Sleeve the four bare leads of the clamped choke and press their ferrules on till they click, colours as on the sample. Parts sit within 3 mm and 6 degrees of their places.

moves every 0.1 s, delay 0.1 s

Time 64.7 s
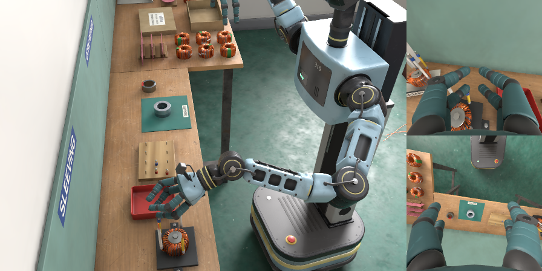C543 R518657568500600500528500404112t519434631i519566631m481566631r481434631e550639625 L469719421412540474472502596013t519515631i519485631m481484630r481515631e591714429

L500477506
L501462514m500502501e492485499
L502468534501498501500
L504487553500495501500m500501500
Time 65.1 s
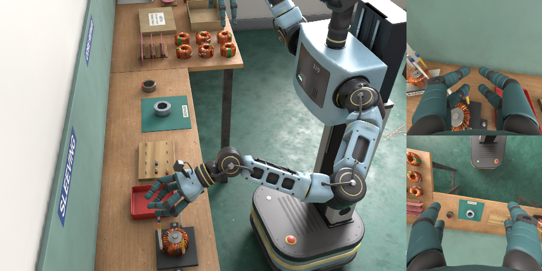C543 R517658566500600500528500404112t519434631i519566631m481566631r481434631e550639625 L469712424413542474472500596013t519515631i519485631m481485632r481515631e590711428

L503509566500494500500m500500499
L501522571500493500500
L500528573500494500500e475520523
L501529574500494501500e473519526
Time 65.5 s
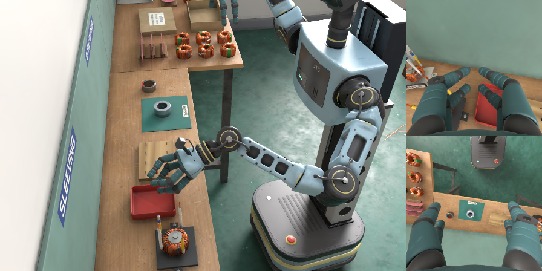C543 R517657567500600500528500404112t519434631i519566631m481566631r481434631e550639625 L470715441415542469466501594013t519515631i519485631m481485631r481515631e584716433

L502528574500494501500
L502529573500493500500
L502532571500494500500
L502535565500494500500e476530545
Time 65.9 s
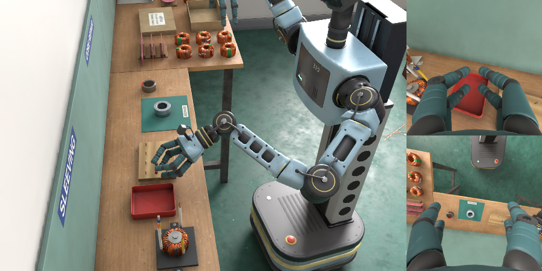C543 R517657567500600500528500404112t519434631i519566631m481566631r481434631e550639625 L470726466417542463459501591013t519515631i519485631m481485631r481515631e575722443

L502537549e488533540
L502535531e498532532
L502526515e503523520
hold
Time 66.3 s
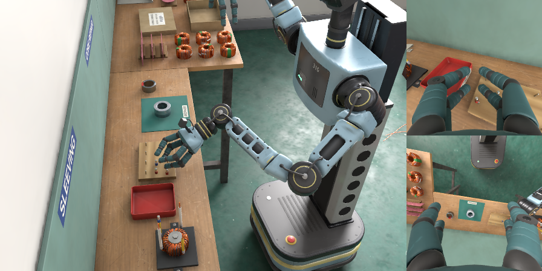C543 R517658567500600500528500404112t519434631i519566631m481566631r481434631e550639625 L470735478418542460456500590013t519515631i519485631m481485631r481515631e573732454

hold
hold
hold
hold
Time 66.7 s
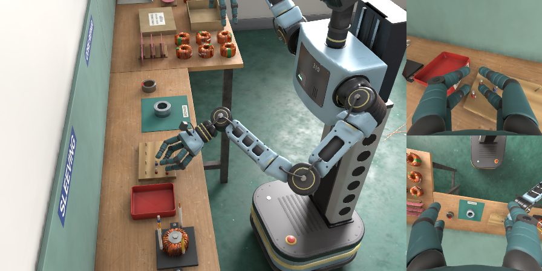C543 R517658567500600500528500404112t519434631i519566631m481566631r481434631e550639625 L470738479418542460456500590013t519515631i519485631m481485631r481515631e573733455

hold
hold
L501499498
hold
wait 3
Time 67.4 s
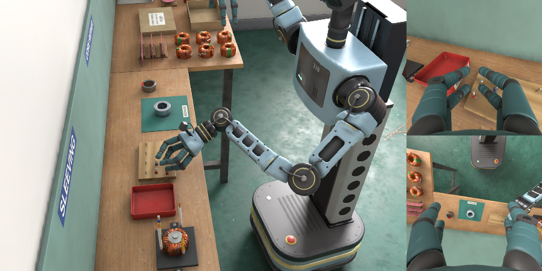C543 R517658567500600500528500404112t519434631i519566631m481566631r481434631e550639625 L470738479418542460456500590013t519515631i519485631m481485631r481515631e573733454

L501500500
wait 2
L502505500
L503511500e504508504
L503516500e506512507
L502516500501500500500e507513508
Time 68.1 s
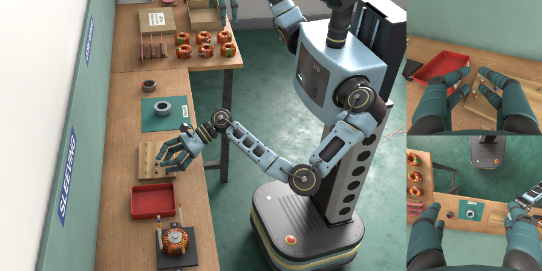C543 R517658567500600500528500404112t519434631i519566631m481566631r481434631e550639625 L471741479418542460456500590013t519515631i519485631m481485631r481515631e575735455

L501512500e505510507
hold
hold
Lt500496500i500505500m500504500r500495500
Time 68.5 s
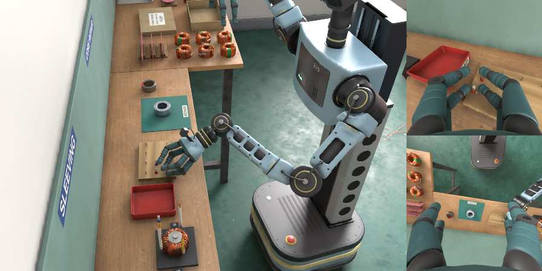C543 R517658567500600500528500404112t519434631i519566631m481566631r481434631e550639625 L471744479418542461456500590013t519515631i519485631m481485631r481515631e576737457

hold
Lt500496500i500505500m500504500r500495500
Lt500496500i500505500m500504500r500494500
Lt500496500i500505500m500504500r500494500
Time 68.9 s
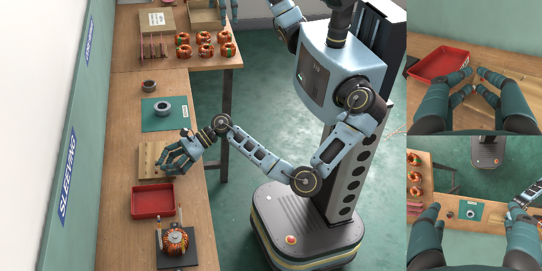C543 R517658567500600500528500404112t519434631i519566631m481566631r481434631e550639625 L471744479418542461456500590002t519510631i519492631m481489631r481510632e576737457

Lt500495500i500505500m500499500r500499499
Lt500495500m500499500r500500499
Lt500499499i500503498m500505498r500494497
Lt500499498i500505497m500507497r500492497
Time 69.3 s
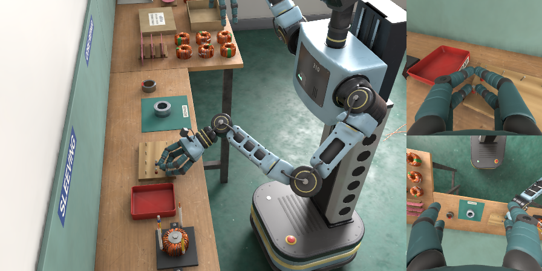C543 R517658567500600500528500404112t519434631i519566631m481566631r481434631e550639625 L471744479418542461456500590000t519507631i519493632m481489631r481510631e576737457

Lm500507498
Lt500498499i500504498
Lr500493498
hold
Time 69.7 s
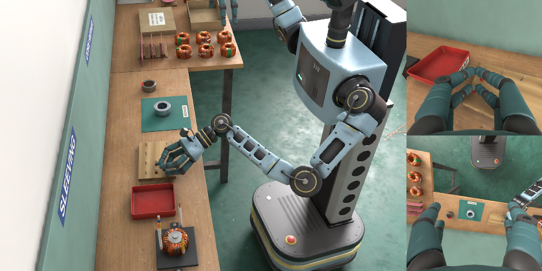C543 R517658567500600500528500404112t519434631i519566631m481566631r481434631e550639625 L471744479418542461456500590000t519508630i519495630m481490631r481509631e576737457

L502498500
L501487500
L501473499
L501455495e488485496
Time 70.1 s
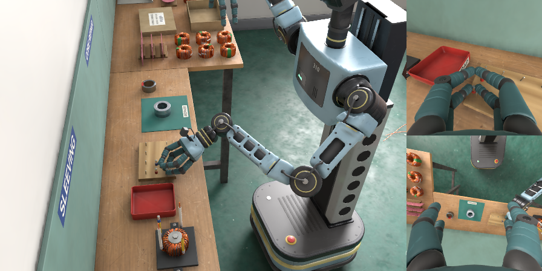C543 R517658567500600500528500404112t519434631i519566631m481566631r481434631e550639625 L471741479418542460456500590000t519508630i519495630m481490631r481508632e575737457

L501445487e488480491
L502446470500501500500e496479481
L502455452500503500500e507481472
L502465439500505500500e516483466
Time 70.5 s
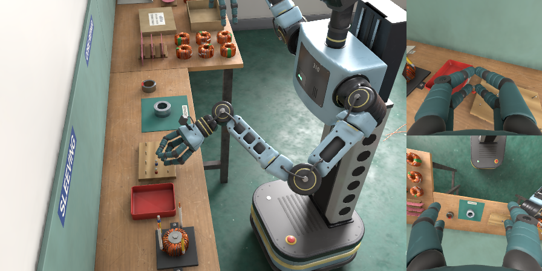C543 R517658567500600500528500404112t519434631i519566631m481566631r481434631e550639625 L471726472418543461457500590000t519508630i519495630m481490632r481508632e574731452

L502470431500505500500e521483464
L503473429500505501500e523482465
L503474428500505501500e524481467
L503475428500505501500
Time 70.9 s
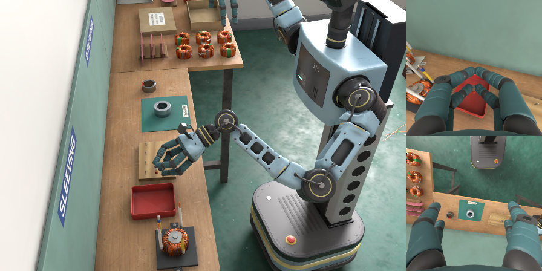C543 R517658567500600500528500404112t519434631i519566631m481566631r481434631e550639625 L471717451416543466462500593000t519508630i519495630m481490632r481508632e580726441

L502475427499505501500
L502475427500505501500
L503475428500505500500
L503475428500505500500
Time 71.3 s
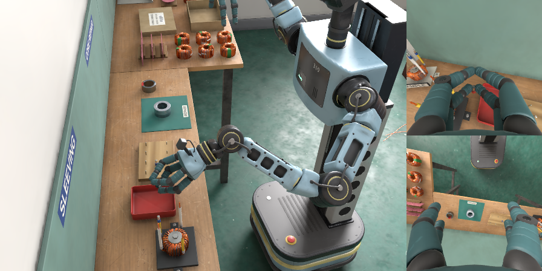C543 R517658567500600500528500404112t519434631i519566631m481566631r481434631e550639625 L471710428414543471468500595000t519508630i519495630m481490632r481508632e586720434

L503476431500504501500e506477487
L503485444500503501500
L503495459500502501500
L502501477
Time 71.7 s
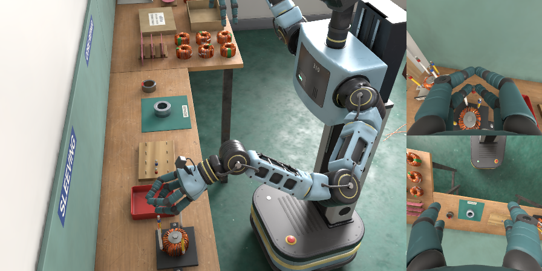C543 R517658567500600500528500404112t519434631i519566631m481566631r481434631e550639625 L471705410413543475472499596000t519508630i519495630m481490632r481508632e588714430

L501502489
hold
hold
hold
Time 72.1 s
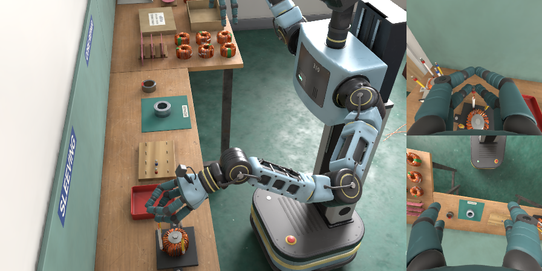C543 R517658567500600500528500404112t519434631i519566631m481566631r481434631e550639625 L471706407413542475472500596000t519508630i519495630m481490632r481508632e588714430

hold
Lt500498499
L501499502
L501499503
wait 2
Li500503498
